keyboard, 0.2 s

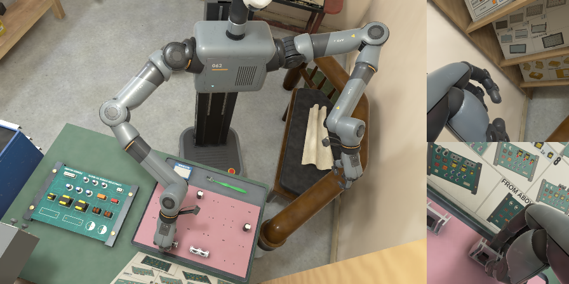R -72 1124 200, 0 100 0, -29 0 -96, 11, tips 16 31 123, 25 58 125, 6 58 124, -13 40 62. L 562 981 415, 0 100 -1, -36 1 93, 11, tips 17 -28 107, 26 -65 109, 6 -44 75, -13 -40 66. Base. Camera 1164, 7 87 49, 100 -8 0

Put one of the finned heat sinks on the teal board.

R> a1 r15 x11 thumb -1 0 0 ring 0 0 -2
